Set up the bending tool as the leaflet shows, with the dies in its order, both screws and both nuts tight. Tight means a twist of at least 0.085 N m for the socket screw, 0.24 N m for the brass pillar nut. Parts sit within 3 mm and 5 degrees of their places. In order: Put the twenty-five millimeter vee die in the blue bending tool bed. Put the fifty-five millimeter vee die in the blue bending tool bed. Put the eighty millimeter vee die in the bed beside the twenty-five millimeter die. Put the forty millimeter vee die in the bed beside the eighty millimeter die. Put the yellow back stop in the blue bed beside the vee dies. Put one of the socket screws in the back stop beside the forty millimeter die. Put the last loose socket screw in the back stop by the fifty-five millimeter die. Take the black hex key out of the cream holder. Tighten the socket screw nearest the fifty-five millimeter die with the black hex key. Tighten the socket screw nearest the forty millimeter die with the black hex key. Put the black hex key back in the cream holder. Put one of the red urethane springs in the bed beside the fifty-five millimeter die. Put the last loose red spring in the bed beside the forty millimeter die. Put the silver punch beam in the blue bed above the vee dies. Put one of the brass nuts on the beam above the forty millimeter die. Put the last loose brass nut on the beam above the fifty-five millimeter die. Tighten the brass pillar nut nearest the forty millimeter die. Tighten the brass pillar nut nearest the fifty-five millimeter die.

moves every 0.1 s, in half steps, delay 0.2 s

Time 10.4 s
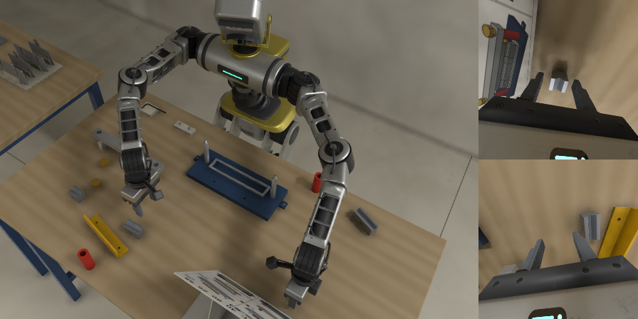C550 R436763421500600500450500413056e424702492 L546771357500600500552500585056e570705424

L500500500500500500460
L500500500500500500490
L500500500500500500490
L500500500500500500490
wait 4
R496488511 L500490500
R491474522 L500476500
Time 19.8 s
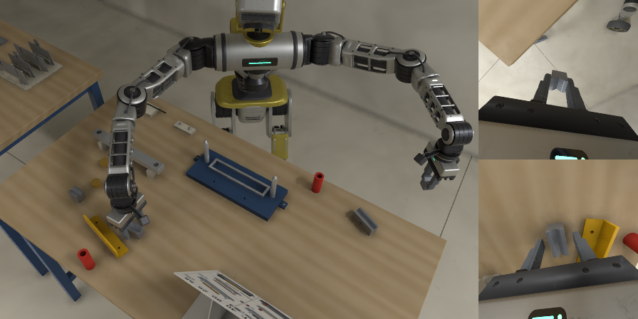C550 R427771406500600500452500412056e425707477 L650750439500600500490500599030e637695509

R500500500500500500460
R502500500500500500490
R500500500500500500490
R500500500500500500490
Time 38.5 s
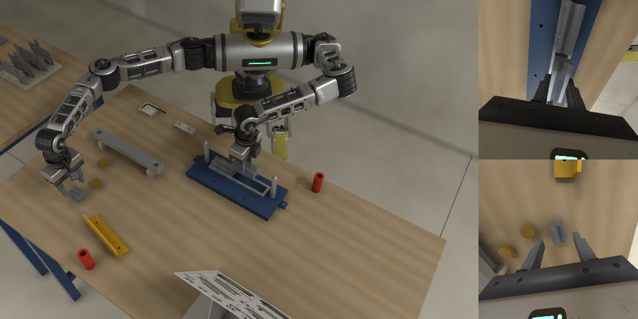C550 R376763437500600500447500415056e399705505 L510754452500600499554500584030e576685479

hold
L500496500
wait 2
L500500500
L500504500
L500514500
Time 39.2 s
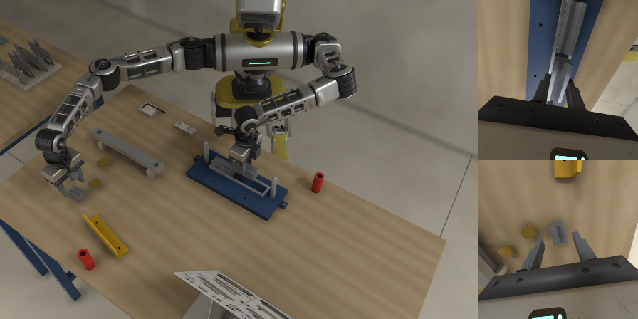C550 R376763437500600500447500415056e399705505 L510755452500600499554500584030e576686479

L500522500
L502526500
L502526502
L500522502
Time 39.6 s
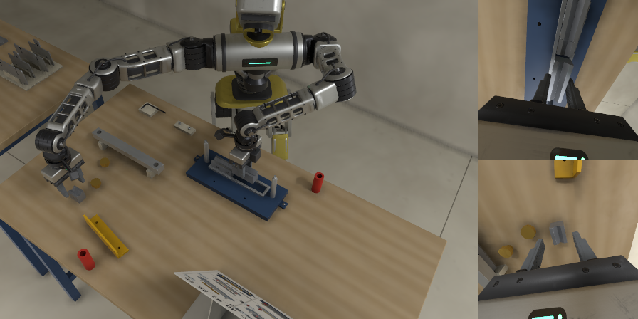C550 R376763437500600500447500415056e399705505 L510758452500600499554500584030e576688478

L500518500
L500512500
L500508500e494496500
L494502502e492496501
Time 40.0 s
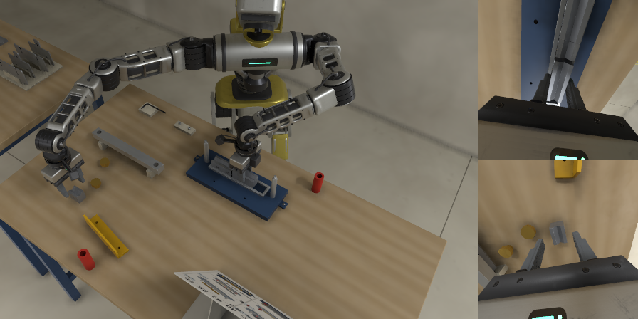C550 R376763437500600500447500415056e399705505 L510764452500600499554500584030e576691477

L490498507e494498500
hold
hold
hold
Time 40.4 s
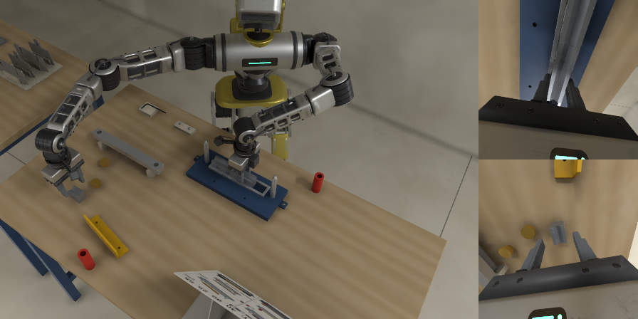C550 R376763437500600500447500415056e399704505 L510766453500600499554500584030e575691477

L498500502500500500515
L498500502500500500514
hold
hold
hold
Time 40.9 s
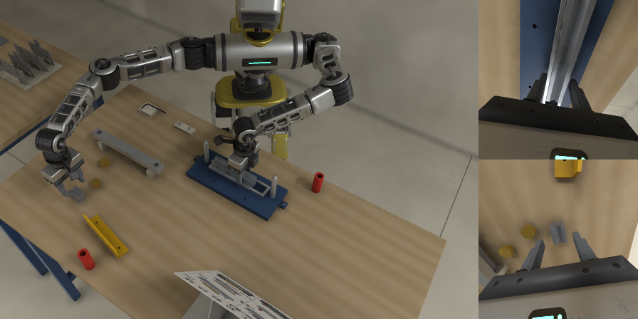C550 R376763437500600500447500415056e399704505 L509766453500600499554500584044e574691477

hold
R500508498500502500500
R502516498
R502526498500502500500
R500532500
R500528500
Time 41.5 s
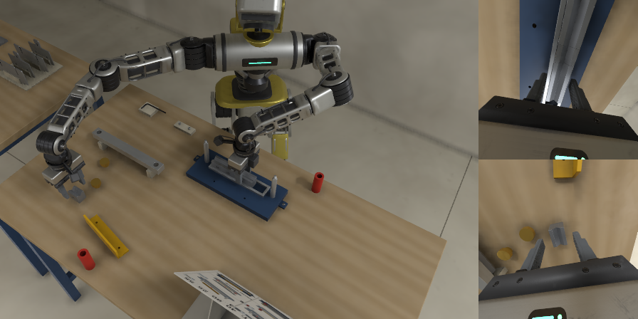C550 R376765437500600500446500416056e399705505 L509766453500600499554500584044e574691477

R500520500
hold
R500502500
R500500500500500500460
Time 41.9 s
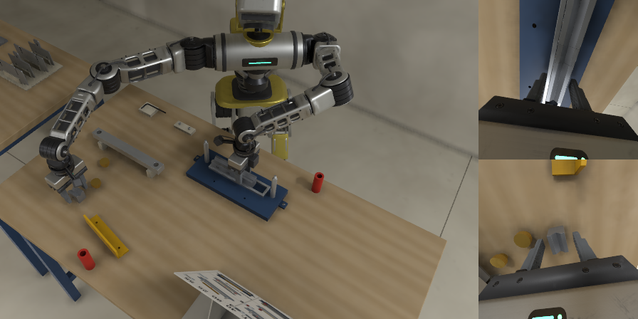C550 R376771437500600500445500416056e399707504 L509766453500600499554500584044e574691477

R500500500500500500460
R500500500500500500460
R500500500500500500471
hold
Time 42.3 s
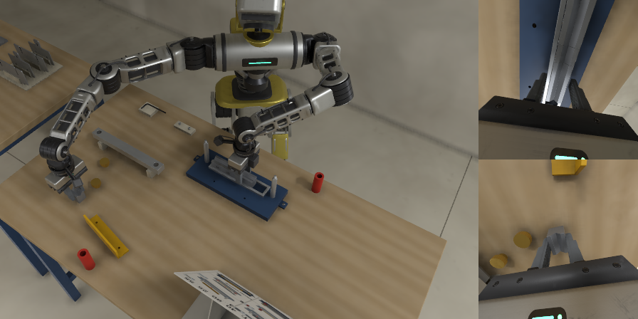C550 R376771437500600500446500416029e399707504 L509766453500600499554500584044e574691477

hold
R500490500 L500490500
R500478500 L500476500
R502460500 L502458500
R510446501 L506446502
R528440502 L523440509500498500500
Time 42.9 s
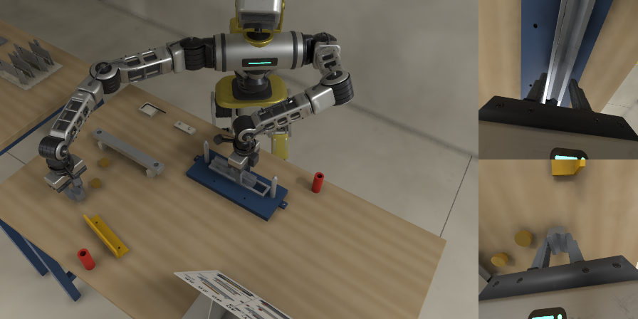C550 R376769437500600500446500416030e399706505 L509764453500600500554500584044e575690477

R546444503 L541440515500496500500
R572452503 L568448524500494500500e568460522
R594462504 L588458532500492500500e588462530
R607468505e497486510 L603468537500490500500e601472537
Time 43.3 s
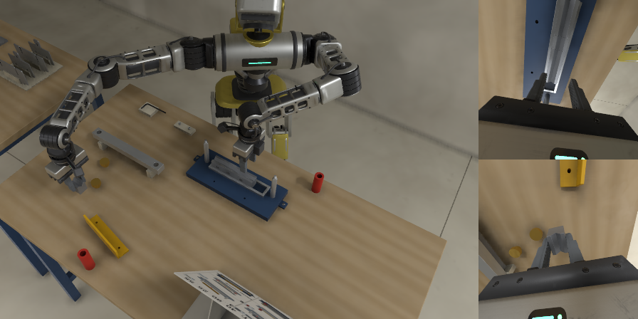C550 R382757437500600500446500416030e398703508 L514751455500600499553501585044e581684480

R613474506 L611474539502490500500e605482545
R617478506 L613480541502490500500e606490553
R617482506 L613484541502492498500e602498561
R615484506 L615486540502492498500e601508569
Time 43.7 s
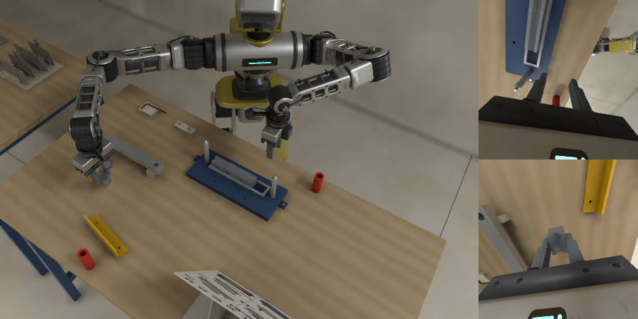C550 R405750438500600500445500416030e397701510 L536743462500600499547501588044e603677488

R615486506 L615490540502490500500e597516578
R617488504 L615492540502490500500
R617490504 L615492540502492498500
R617492506 L617494540502492498500
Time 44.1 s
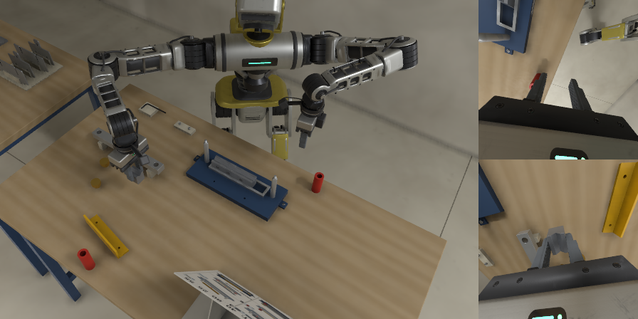C550 R427748439500600500445500416030e400698505 L558740470500600499542501591044e625678504

R617494506 L617494540500492498500
R617496506e549476449 L615494540500492498500
R615496506e557474448 L613494541502490500500
R615496506e563478448 L607492537502490500500
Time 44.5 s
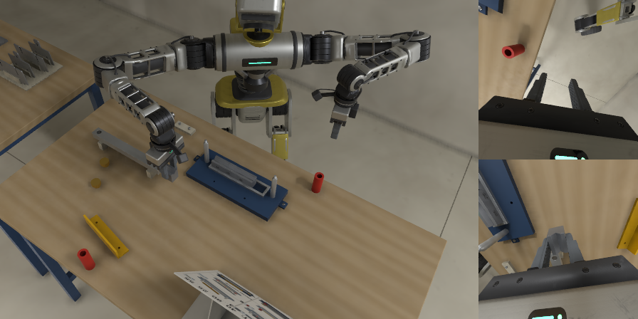C550 R456746441500600500445500416030e408694494 L586738480500600499535501594044e643688525

R615500506e571484447 L594492532502492498500
R615502506e579486449 L570494523502494498500
R615502504e585488452 L545496517502496498500
R615502506 L525498508
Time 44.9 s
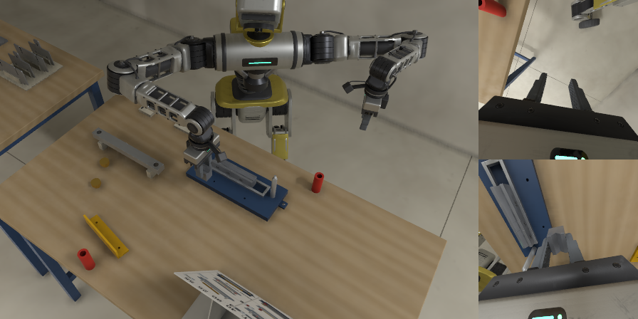C550 R482746442500600500445500416030e422690482 L609736488499600499528501596044e650701545

R613506506 L508500501
R603512505 L502500500500498500500
R588518504 L500500500
R562522504
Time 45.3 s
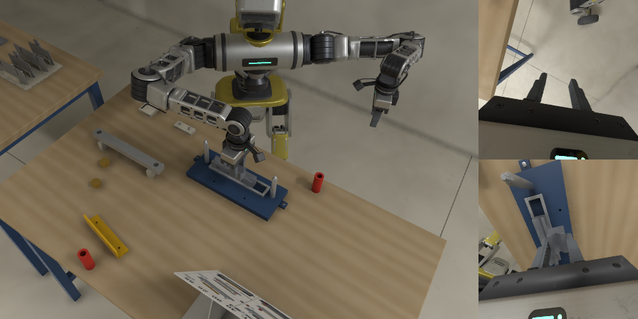C550 R505747443500600500445500416030e442688473 L615736490500600500527500596044e650705549

R538524501
R518522501500498500500
R506514500
R500506500
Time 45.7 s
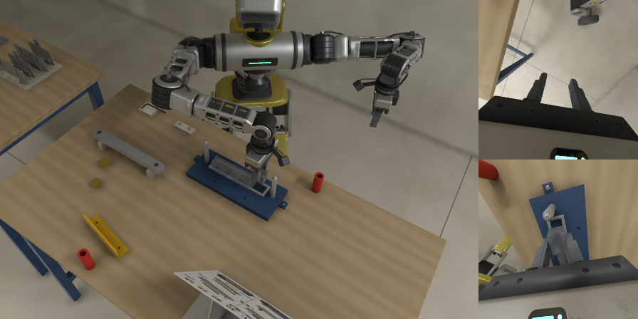C550 R522752444500600500445500416030e455690469 L615736490500600500526500597044e650705549

hold
hold
hold
hold
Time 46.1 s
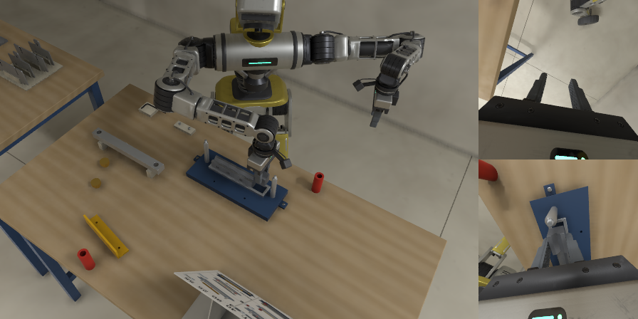C550 R523755444500600500446500416030e456692468 L615736490500600500526500597044e650705549

R498502500
R498510500
R498520502
R500526502
R500528500
R500524500500500502500
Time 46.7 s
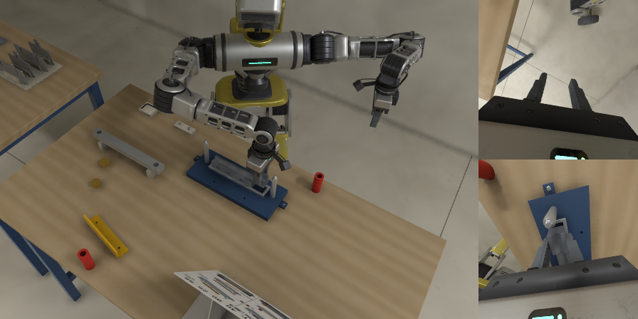C550 R523757444500600500446500416030e455693468 L615736490500600500526500597044e650705549

R498512502
R496502502
R494498504
R494500504
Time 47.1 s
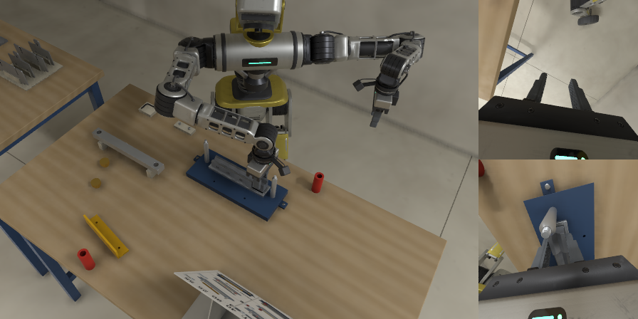C550 R523762444499600501446500416030e456695468 L615736490500600500526500597044e650705549

R496502502
R498506502
R498510502
R498510502
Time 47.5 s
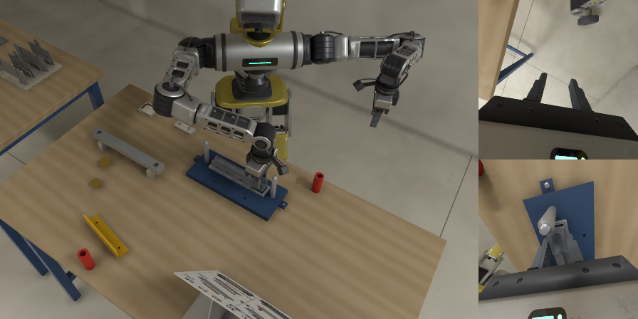C550 R522763445500600500446500416030e455695468 L615736490500600500526500597044e650705549

R498512500
R498512500
hold
hold
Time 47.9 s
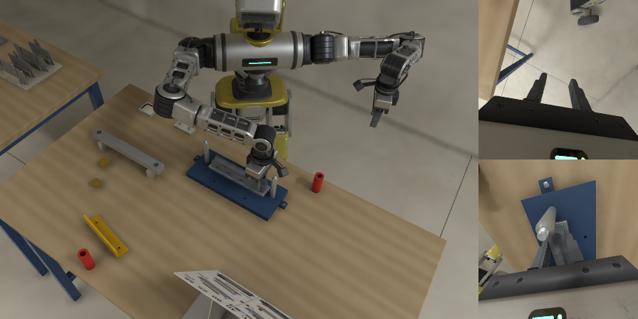C550 R522765445500600500446500416030e455697467 L615736490500600500526500597044e650705549

R498502502500500500515
R498502502500500500514
R500502500
hold
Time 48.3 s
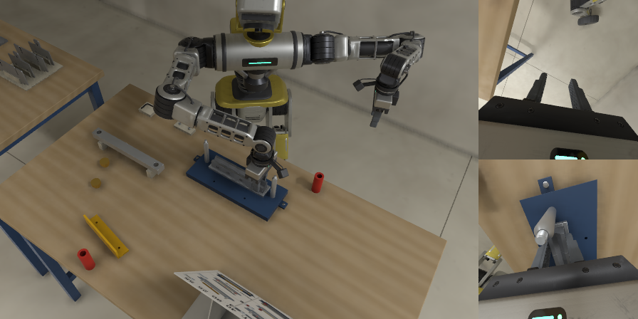C550 R522766445500600500446500416035e455697467 L615736490500600500526500597044e650705549

hold
hold
R500490500
R500476500e498480504
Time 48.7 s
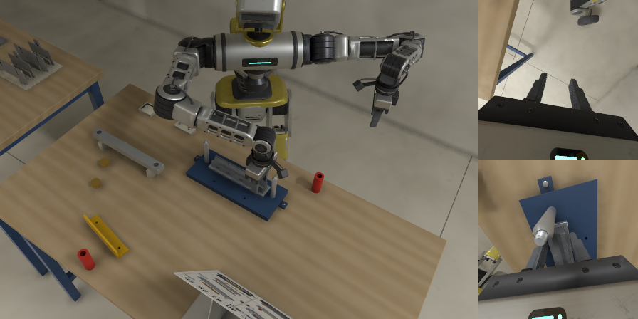C550 R522766445500600500446500416044e455697467 L615736490500600500526500597044e650705549

R498460500
R496450500500504500500
R488446495502516500500
R473452490504528498500
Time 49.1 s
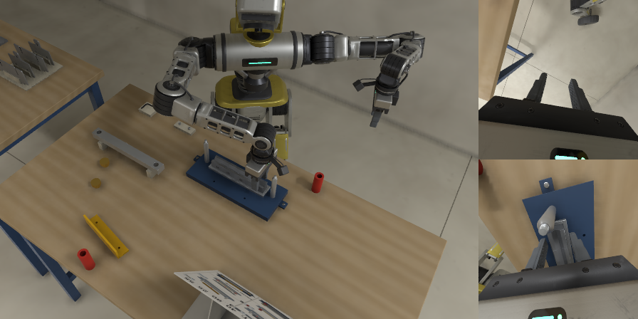C550 R522761445500600500446500416044e455694468 L615736490500600500526500597044e650705549

R455466483504546496500
R438478478504560496488
R426486473504568496500
R420490469504574494500
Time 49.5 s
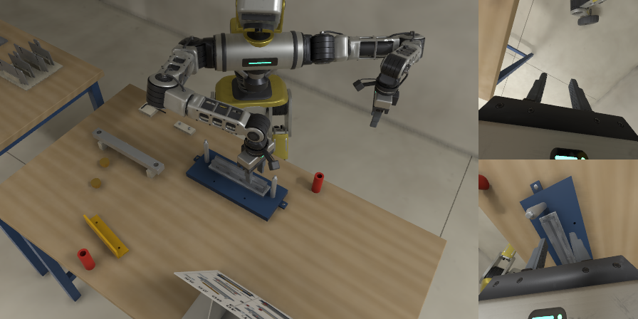C550 R516751443502600502429503430044e449689470 L615736490500600500526500597044e650705549

R416494466503576492500
R411496464501574492500
R407496462500574494500e438498534
R405496462500576494500e444496536
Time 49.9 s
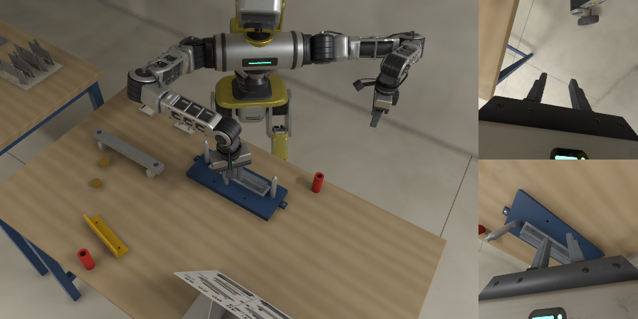C550 R501749437507600502405508471032e434689475 L615736490500600500526500597044e650705549

R405498460497576492500
R403500458497574492500
R399502459496574494500
R399504459496574496500
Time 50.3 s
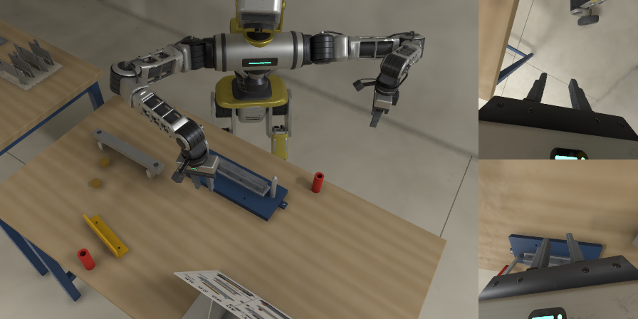C550 R478748427514599495408515535032e421690483 L615736490500600500526500597044e650705549

R399504459494574496500
R399506459494576496500
R399508461494576496500
R401510461492574499500e489500513
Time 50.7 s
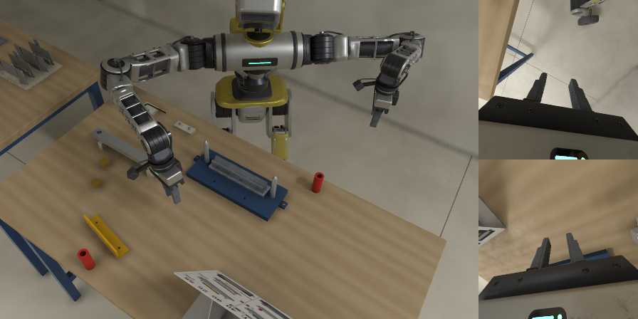C550 R455749418512598484442520579032e413692490 L615736490500600500526500597044e650705549

R403512462492574501500
R405510464492576501500
R406514466492576503500
R412516468492574505500
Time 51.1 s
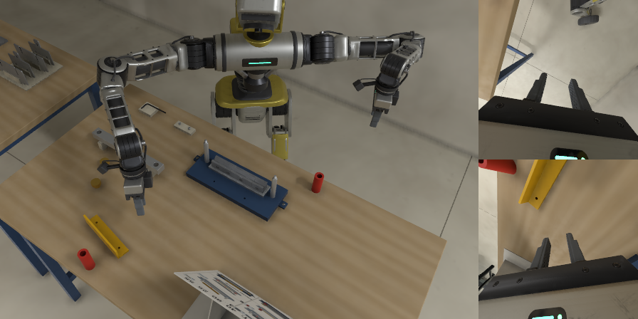C550 R433751409502597474495526596032e410693492 L615735490500600500526500597044e650705549

R420520471492568505500
R430524477494562504500
R449528483496546504500
R467530486496530502500
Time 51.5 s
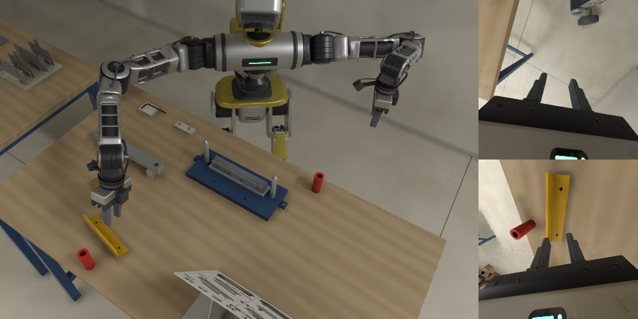C550 R415754403486595473542531586032e413695489 L615736490500600500526500597044e650705549

R481524491498516502500
R494518496
hold
R500502500
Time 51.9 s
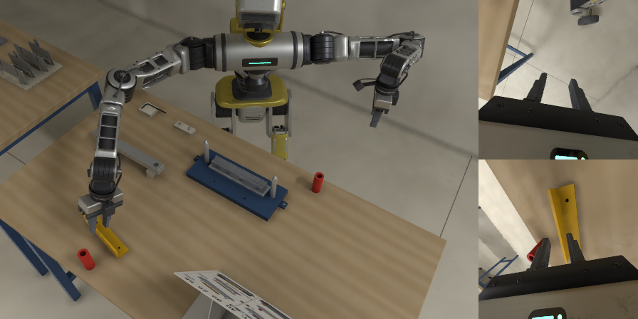C550 R405760399476594476566534567032e417699484 L615736490500600500526500597044e650705549

hold
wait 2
R498510498
R498520498
R498530496
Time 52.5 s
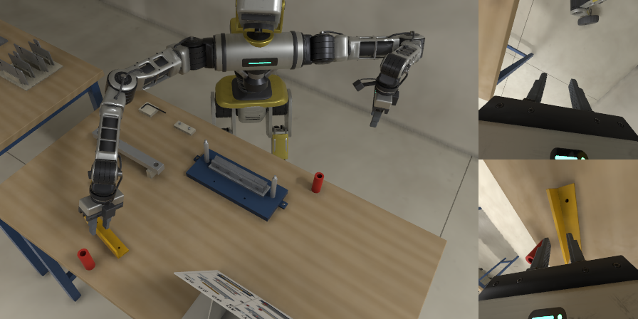C550 R405761399476594476566534567032e417699484 L615736490500600500526500597044e650705549

R496534496
R496530496
R498522496
hold
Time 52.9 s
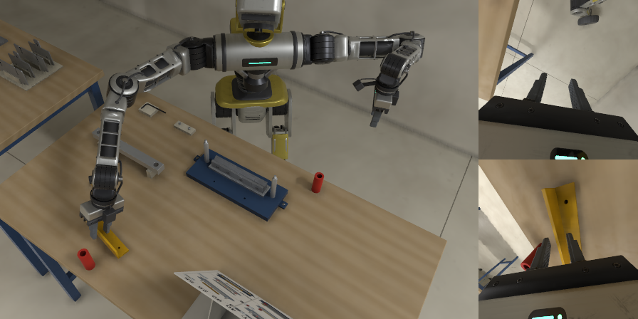C550 R404767399476594476566534567032e418702483 L615736490500600500526500597044e650705549

R500502500
hold
hold
hold
R500500500500500500480
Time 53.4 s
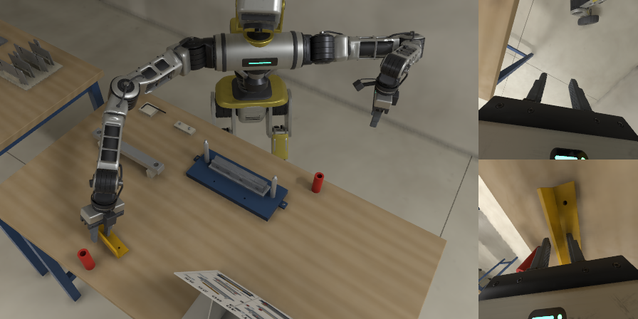C550 R404770398476594476566534567032e419704482 L615736490500600500526500597044e650705549

hold
hold
hold
R500500500498500500493
R509488507498500500493
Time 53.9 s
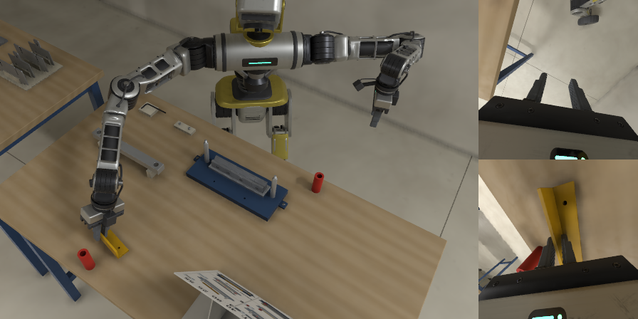C550 R404770398476594476566534567014e419704482 L615736490500600500526500597044e650705549

R513488517
R509490511
R504490504
hold
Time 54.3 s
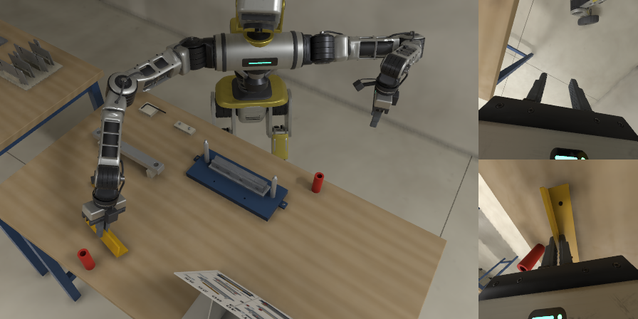C550 R405768400476594476566534567006e416701484 L615736490500600500526500597044e650705549

R500496500500500500490
hold
hold
hold
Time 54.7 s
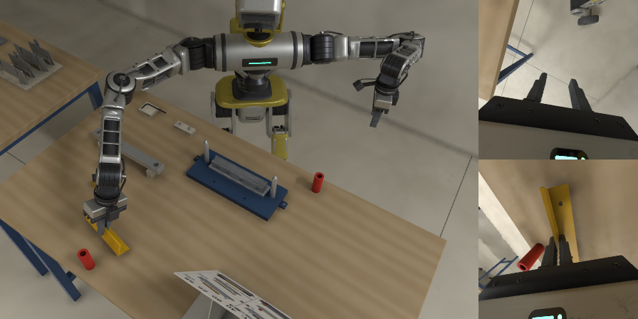C550 R406767401476594476566534567006e416701485 L615735490500600500526500597044e650705549

R502490502e502488498
R502476504
R506460506500498500500
R511452507502494500500
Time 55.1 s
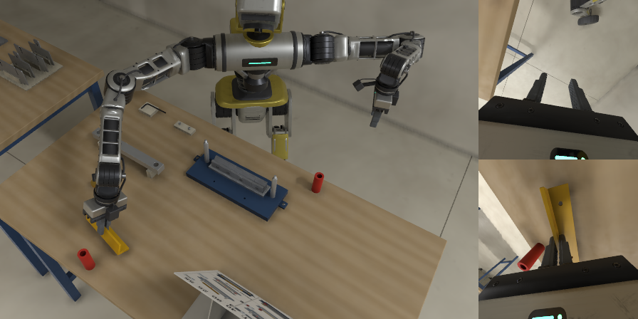C550 R406766401476594476566534567005e416700485 L615735490500600500526500597044e650705549

R521450511502482498500
R533456516502468498500
R546468521504452498500
R558478524506438498500
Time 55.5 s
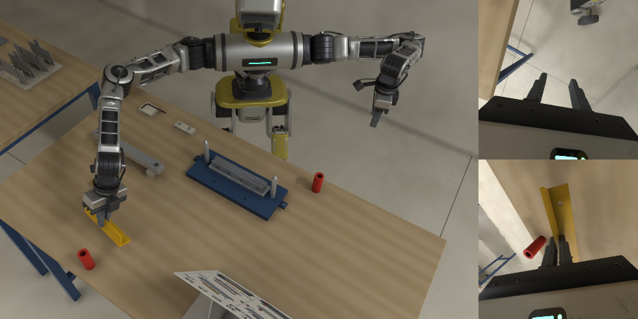C550 R409756402478594475561533571005e414695488 L615736490500600500526500597044e650705549

R566486528508430497500
R570490531508428497500
R574492533508428497500
R575492535508428499500
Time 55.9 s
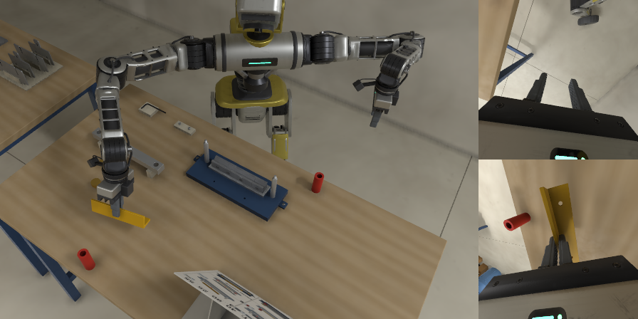C550 R421751408492596472524529592005e409694493 L615736490500600500526500597044e650705549

R577494537508426501500e502492500
R577496539508426501500
R579496539508426503500
R579496541506426504500
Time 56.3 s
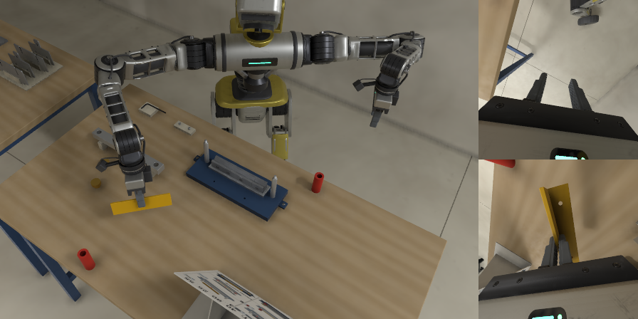C550 R437750415507597477471524593005e408693495 L615736490500600500526500597044e650705549

R579496541506426506500
R577498541504428506500
R577500539504428506500
R575500539504426506500e530486474
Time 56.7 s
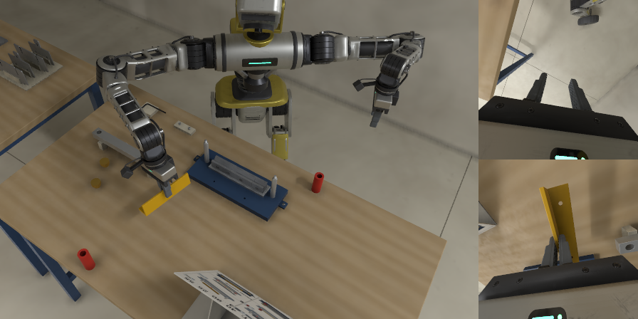C550 R453749423513598487429518568005e410693492 L615736490500600500526500597044e650705549

R575502539503426508500
R573502537501428508500
R571504535498428506500
R568504533498426506500
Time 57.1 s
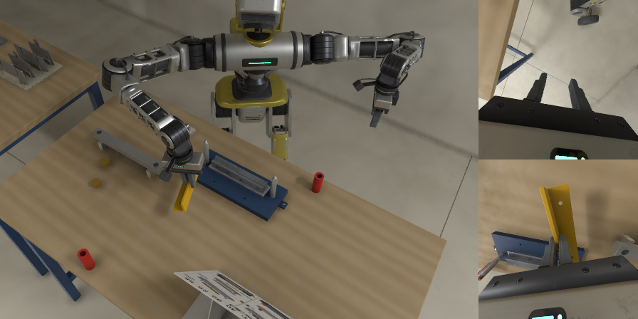C550 R470750432512599498403512519005e416690487 L615735490500600500526500597044e650705549

R564506534499426508500
R562506530496428506500
R556510528496432504500
R550514525496438504500e539496479
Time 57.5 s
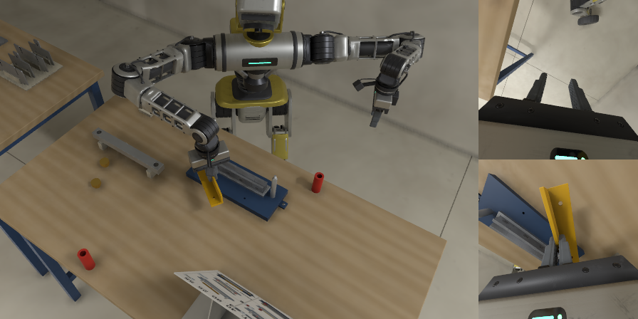C550 R487751441505600502410505457005e425690480 L615736490500600500526500597044e650705549

R537522518496452504500
R525530510496468502500
R513536507500482500500
R504536502500494500500
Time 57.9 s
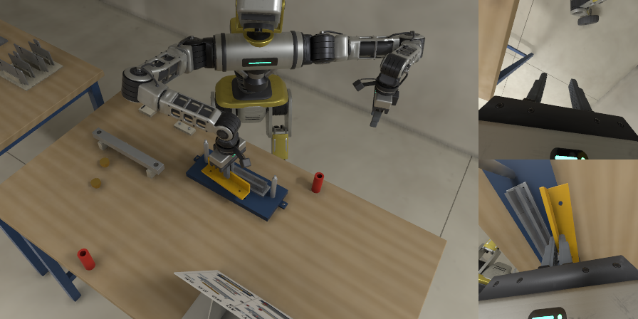C550 R498755446500600501439501421005e433690476 L615735490500600500526500597044e650705549

R500528500
R500518500
hold
R500500500
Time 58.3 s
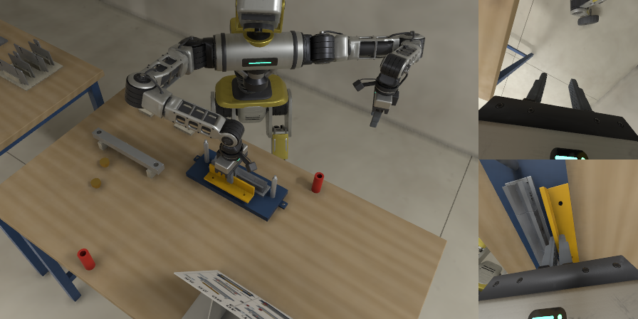C550 R500762447500600500446500416005e434693474 L615736490500600500526500597044e650705549

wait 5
R500500502
R502502502
R502504502500500502500
R502506502
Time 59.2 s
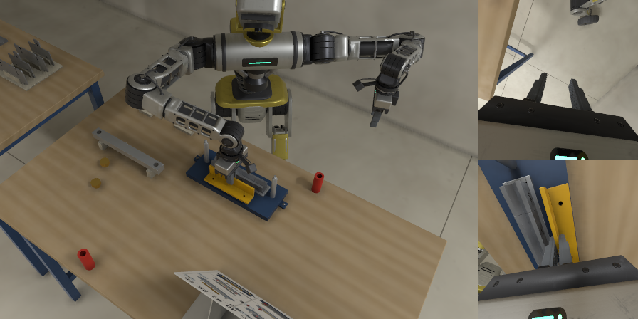C550 R500764447500600500446500416005e434694474 L615736490500600500526500597044e650705549

R502506502
R500504502
R500502500
hold
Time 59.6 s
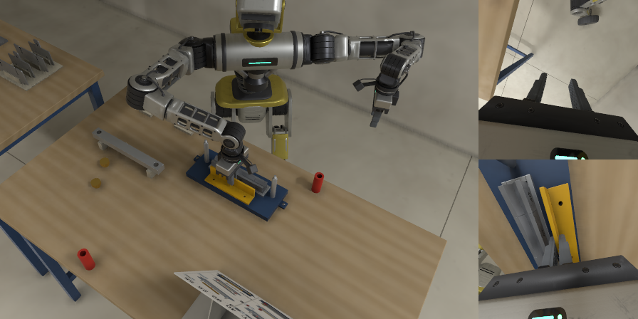C550 R500765447499600500446500416005e435694473 L615736490500600500526500597044e650705549

hold
hold
R500500500502500500514
R500500500502500500510
hold
